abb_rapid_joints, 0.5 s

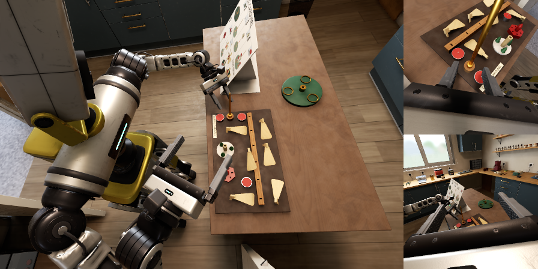R joints 38 32 -15 144 -102 60 -2, 332 -22 412, 32 94 -7, 94 -31 14, 110. L joints -37 39 35 125 -94 67 -50, 322 325 90, 53 -53 -67, -71 -71 0, 50. Torso joints 476. Base. Camera 412 -161 793, -21 41 -89, 97 19 -14
T_ROB_R: MoveAbsJ [37.8,32.5,-14.9,143.8,-102.3,60.1,-1.6], vmax, fine, tool0;
T_ROB_R: g_MoveTo 110.0;
T_ROB_L: MoveAbsJ [-37.4,38.9,34.7,124.7,-94.4,66.5,-49.7], vmax, fine, tool0;
T_ROB_L: g_MoveTo 49.8;
Set_torso [475.6];
Set_base [0.0,0.0,0.0];

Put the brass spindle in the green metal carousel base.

T_ROB_R: MoveAbsJ [37.9,32.5,-14.9,143.8,-102.3,60.1,-1.5], vmax, fine, tool0;
T_ROB_L: MoveAbsJ [-33.1,39.3,26.4,122.7,-99.5,63.0,-48.5], vmax, fine, tool0;
T_ROB_L: g_MoveTo 29.8;
